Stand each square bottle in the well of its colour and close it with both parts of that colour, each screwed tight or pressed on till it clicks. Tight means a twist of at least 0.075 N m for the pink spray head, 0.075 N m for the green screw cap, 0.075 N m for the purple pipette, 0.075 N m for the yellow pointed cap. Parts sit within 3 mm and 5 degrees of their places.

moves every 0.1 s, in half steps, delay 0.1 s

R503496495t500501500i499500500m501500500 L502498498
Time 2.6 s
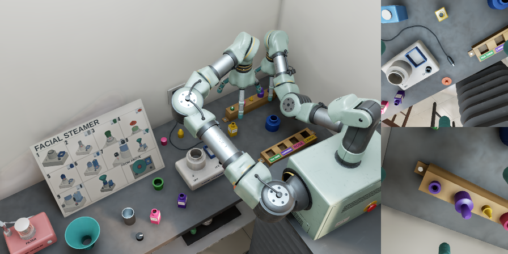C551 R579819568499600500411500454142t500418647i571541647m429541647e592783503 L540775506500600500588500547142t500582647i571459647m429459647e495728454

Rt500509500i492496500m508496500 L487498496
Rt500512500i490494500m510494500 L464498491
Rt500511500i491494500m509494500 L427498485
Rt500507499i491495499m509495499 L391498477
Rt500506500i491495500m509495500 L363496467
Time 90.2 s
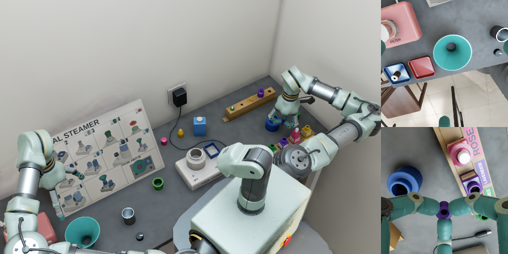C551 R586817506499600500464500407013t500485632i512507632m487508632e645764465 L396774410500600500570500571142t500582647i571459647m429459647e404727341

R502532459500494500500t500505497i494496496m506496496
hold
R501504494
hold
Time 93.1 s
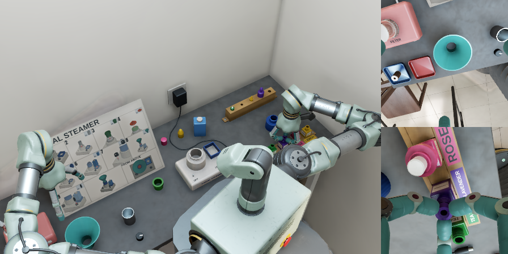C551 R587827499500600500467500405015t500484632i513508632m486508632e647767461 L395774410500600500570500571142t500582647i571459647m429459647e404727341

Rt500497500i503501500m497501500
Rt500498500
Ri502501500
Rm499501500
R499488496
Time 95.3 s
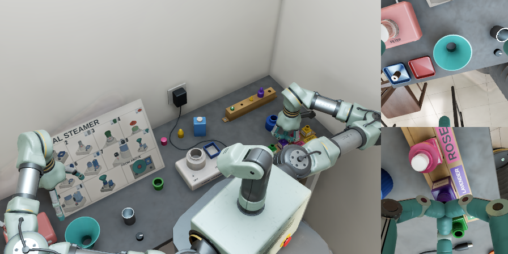C551 R587825499500600500467500405000t500493633i507503633m493504633e647766462 L396774410500600500570500571142t500582647i571459647m429459647e404727341

R502530498t500508495i488494492m511493492
R504536499t500513491i482490485m518490485
R504538499t500515489i479489482m520489482
Rt500514491i480489484m519489484
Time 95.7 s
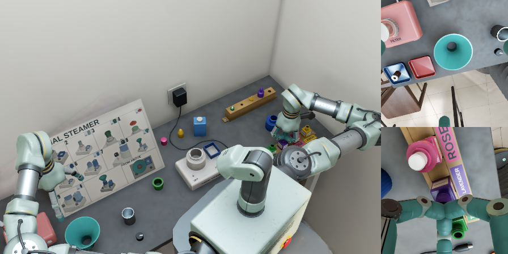C551 R586826499500600501467501405000t500494630i506503631m495503631e646766462 L395775409500600500570500571142t500582647i571459647m429459647e404727341

R506530499
R506520499e500510498
R506508499498500500500
R506498499t500514491i480489484
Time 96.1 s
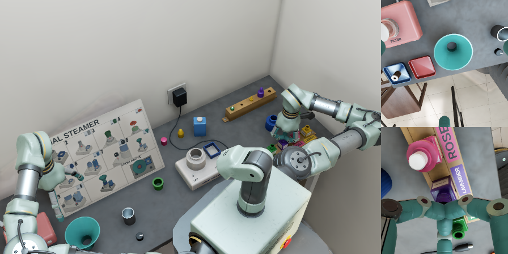C551 R586825499500600500467500405000t500494631i506503631m495503631e646766462 L395775409500600500570500571142t500582647i571459647m429459647e404728341

R506486499t500512492i482491486m516490486
R506476499t500500497i494498494m505497494
R504466497t500488500i507506499m492505499
R501460496t500484502i513509501m487508501
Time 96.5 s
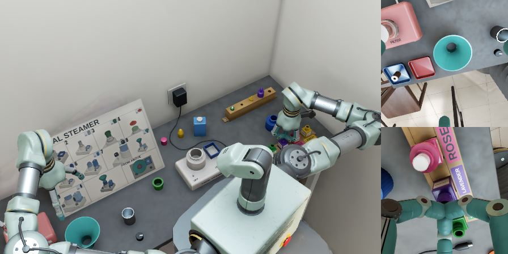C551 R587823499500600500467500405000t500491630i507504631m493504630e647766462 L396774410500600500570500571142t500582647i571459647m429459647e404727341

R499466494t500487502i511508502
Rt500494501
R500488498t500499500i502501500
hold
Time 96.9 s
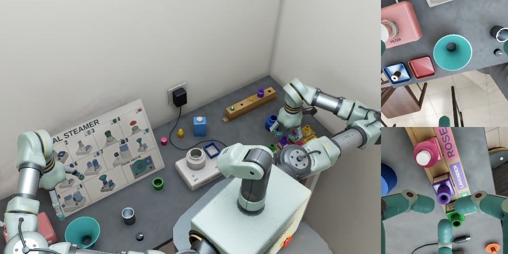C551 R587819499500600500467500405026t500478633i518511633m482511633e647765462 L395774410500600500570500572142t500582647i571459647m429459647e404727341

Rt500501500
Ri500499500m501499500
R500496500i501499500m500499500
R492482513500496500500
R483468533500492500500
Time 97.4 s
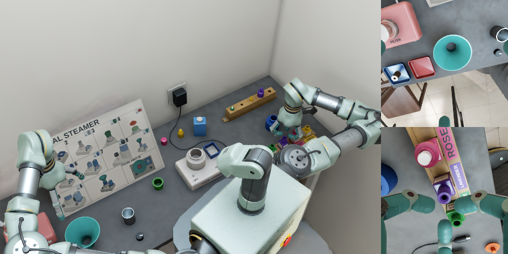C551 R587819499500600500467500405025t500479633i518510632m482511633e647764462 L396774410500600500570500571142t500582647i571459647m429459647e404727341

R466460568500482500500
R453462601500474500500
R439470629500468500500
R434480644502466500500
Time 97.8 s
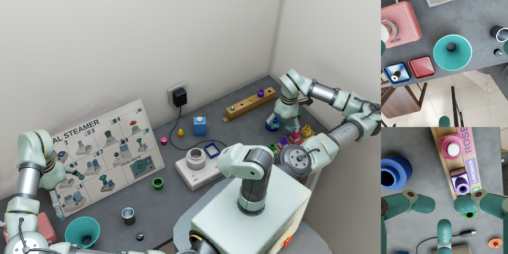C551 R583814508500600500475499403026t500479633i518510632m482510633e642760470 L396774410500600500570500571142t500582647i571459647m429459647e404727341

R430492649502464500500
R432502648502464500500
R432512648502464502500e375452593
R434524644502466502500e364460588
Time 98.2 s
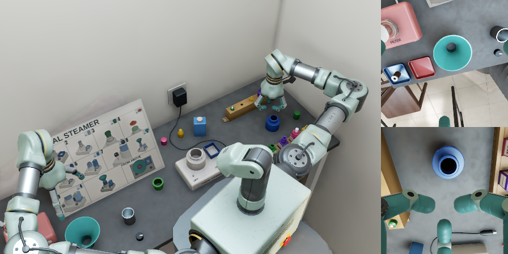C551 R570813535500600499497499400026t500479633i518510632m482510633e622750491 L396775410500600500570500571142t500582647i571459647m429459647e404727341

R443540626504470501500
R455556600504476499500
R474566563
R487566530
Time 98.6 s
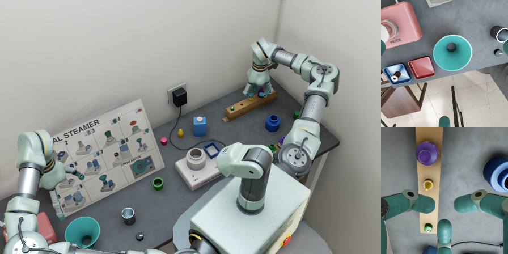C551 R561820555500600499513499401026t500479633i518510632m482510633e603748501 L395775410500600500570500571142t500582647i571459647m429459647e404727341

R497548509
hold
hold
hold
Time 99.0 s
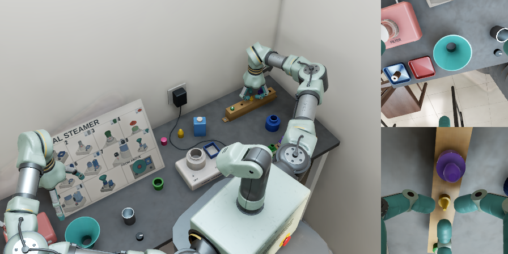C551 R560828557500600500514500401026t500479633i518510632m482510633e601750502 L396774410500600500570500571142t500582647i571459647m429459647e404727340

hold
hold
R501514496
R501528496502498500500t500504500i496498500m504498500
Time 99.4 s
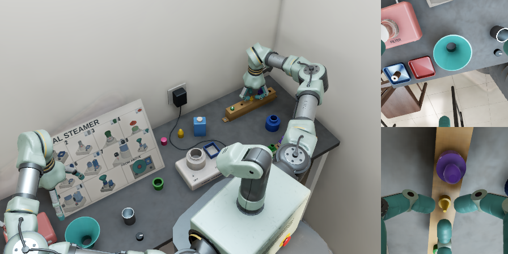C551 R560828557500600500514500401026t500479633i518510632m482510633e601750502 L395774410500600500570500572142t500582647i571459647m429459647e404727341

R501528496t500505500
R500516498i496498500m505497500
Rt500504500i496498500m505497500
Rt500504500i496498500m505497500
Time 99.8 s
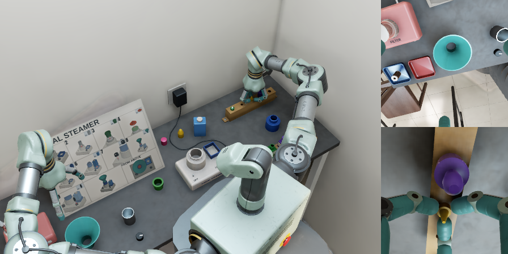C551 R560832557500600500515500401015t500485633i514508633m487508633e601752502 L396774410500600500570500571142t500582647i571459647m429459647e404727341

Rt500499500i496498500m501500500
Rt500501499i498499499m503498498
Rt500504496i494497495m507496494
Rt500506496i493496494m509495493
Rm508496495
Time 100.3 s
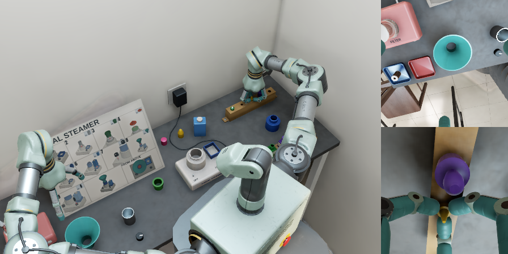C551 R560832557500600500515500401012t500486632i512507632m488506632e601752502 L396774410500600500570500571142t500582647i571459647m429459647e404727341

Ri494497496
hold
Rm507496495
hold
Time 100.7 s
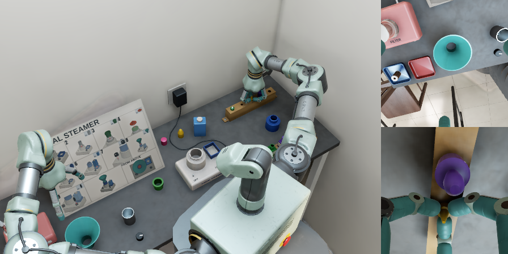C551 R560832557500600500515500401011t500486632i512507632m489506632e601752502 L396774410500600500570500571142t500582647i571459647m429459647e404727341

hold
R501472496
R501450496
R505428493498500500500
R514422486498496500500
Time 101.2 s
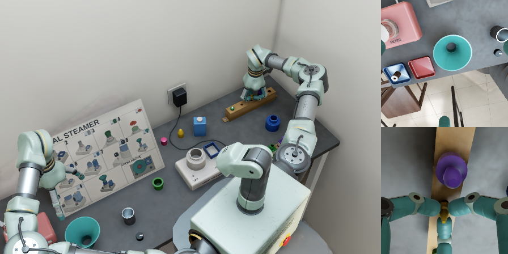C551 R560827557500600500515500401011t500486632i512507632m489506632e602750502 L396774410500600500570500571142t500582647i571459647m429459647e404727341

R539430463498482500500
R568442441500466500500
R598458418500450500500
R614470403500442500500
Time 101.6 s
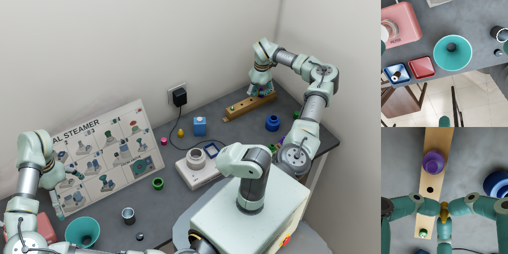C551 R569817550500600500529500404011t500486632i512507632m489506632e614748496 L395775410500600500570500571142t500582647i571459647m429459647e404727341

R623482393498438500500i493496495m508495494
R624490391498436500500t500506497i492495494m509494494
R626498391498434500500t500507496i491495493m510494493e606558392
R625504393500434498500e599552383
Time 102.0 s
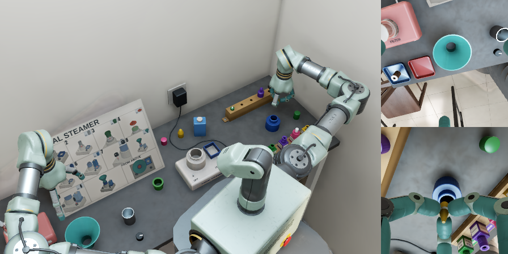C551 R586815536499600500557500418011t500486632i512506632m489506632e630754484 L396774410500600500570500572142t500582647i571459647m429459647e404727341

R623514395500436498500e586546381
R616522401500440498500e575532383
R594532418500452498500t500504498i494496496m506495495e555524402
R570536440500468500500
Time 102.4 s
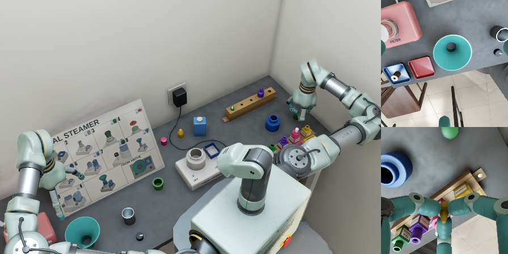C551 R606818520500600500581500442011t500486632i512506632m489506632e646762464 L396774410500600500570500572142t500582647i571459647m429459647e404727341

R537528466500482500500
R518516483
hold
hold
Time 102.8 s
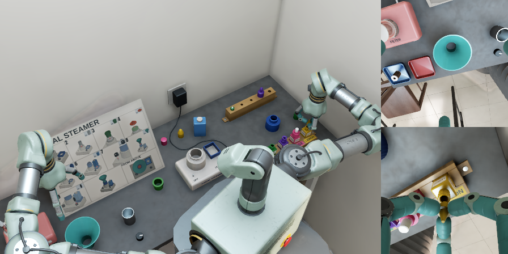C551 R612822514500600500587500451011t500486632i512506632m488506632e651764454 L396774410500600500570500572142t500582647i571459647m429459647e404727341

hold
hold
R500502498
R498508500
R498514500
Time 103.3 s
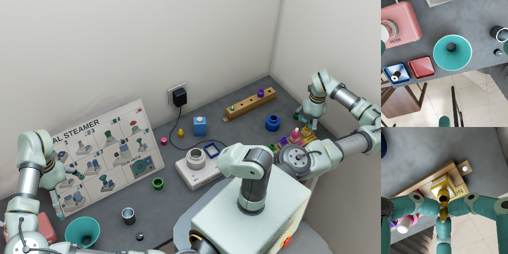C551 R613822514500600500587500451011t500486632i512506632m488506632e651764454 L396774410500600500570500571142t500582647i571459647m429459647e404727341

R498514498
R500516498
R501514496
R501510496
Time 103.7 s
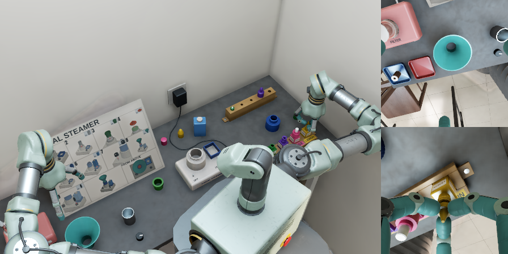C551 R612826514500600500587500451011t500486632i512506632m488506632e651765455 L396774410500600500570500571142t500582647i571459647m429459647e404727341

hold
Rt500505497m507496495
Rt500506497i493495495m508496495
Rt500507496i492494494m509495494
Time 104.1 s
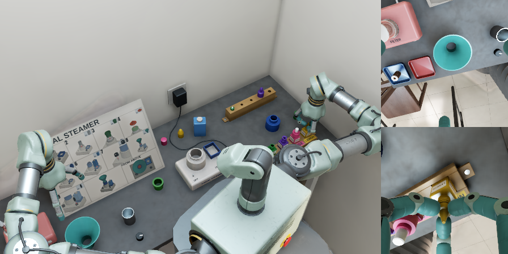C551 R612826514500600500587500451011t500486632i512506632m489506632e651765455 L396774410500600500570500571142t500582647i571459647m429459647e404727341

Ri491494494
Rt500504498i495497497m505497497
Rt500500501i499500500m500499500
Rt500498500i501501500m499501500
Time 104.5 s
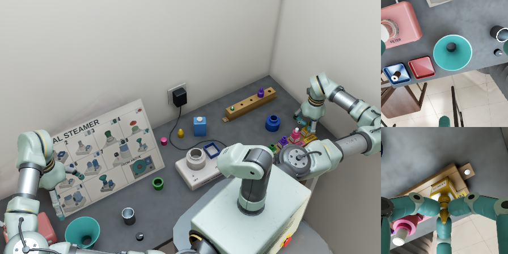C551 R612826514500600500587500451012t500486632i512507632m488506632e651765455 L396774410500600500570500571142t500582647i571459647m429459647e404727341

Rt500497500i503501500m498501500
Rt500497500i503501500m497501500
Rm498501500
Ri502501500m497502500
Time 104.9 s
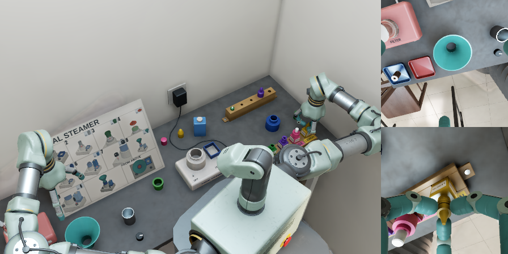C551 R612827514500600500587500451018t500482632i515508632m485507632e651765455 L396774410500600500570500571142t500582647i571459647m429459647e404727341

R500496498t500499500i501501500
R500490498
R500478500
R500474500t500505500i496498500m504498500
hold
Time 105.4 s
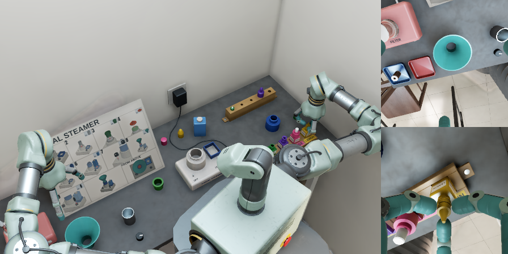C551 R612825515500600500587500451019t500483632i515508632m484508632e651765455 L396774410500600500570500571142t500582647i571459647m429459647e404727341

Rm504498500
Rt500504500i496498500m504498500
Ri496498500m504498500
Rt500504500i496498500m504498500
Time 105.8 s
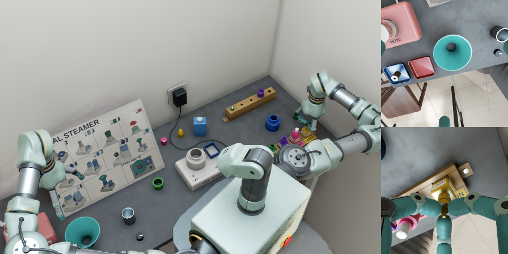C551 R612824515500600500587500451008t500488632i510506632m489506632e651764455 L396774410500600500570500571142t500582647i571459647m429459647e404727341

Rt500504500i496498500m504498500
Rt500504500i496498500m504498500
Rt500502499i497498498m503498498
Rt500507494i490494491m511494490
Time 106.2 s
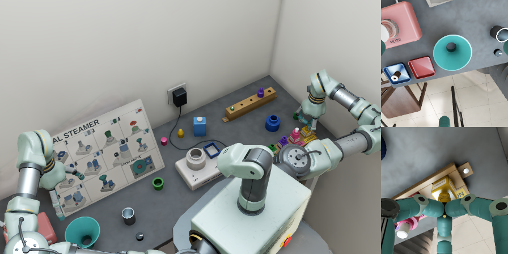C551 R612824515500600500587500451004t500491633i508505633m491505634e651764455 L396774410500600500570500571142t500582647i571459647m429459647e404727341

Rt500511490i484491485m517490484
Rt500509492i487492488m514492487
R502500498m514492488
R502508498
R502516498i487493489e496512503
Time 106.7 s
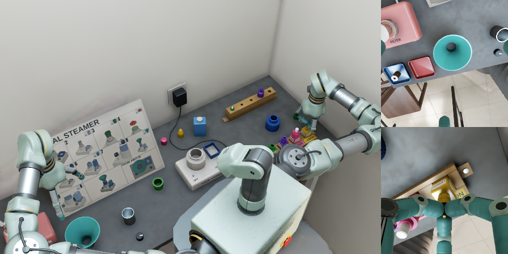C551 R612824515500600500587500451004t500490632i508504633m491505633e651764455 L396774410500600500570500571142t500582647i571459647m429459647e404727341

R502522498t500511492i485492487m515491487e496514503
R502530498t500512491i483491486m517491485e496516503
R502536498t500513490i482490484m519489483
R504538497m519489484
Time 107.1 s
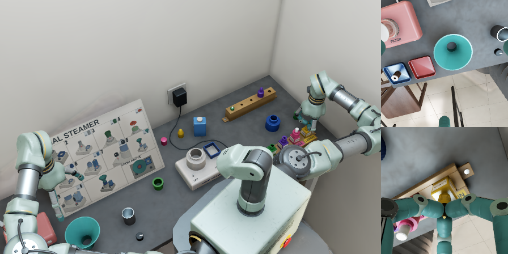C551 R612825515500600501587501451004t500490631i509505631m491506632e650765455 L395775409500600500570500571142t500582647i571459647m429459647e404727341

hold
R506530497t500513492i482489486m519489486
R506518497
R506508497
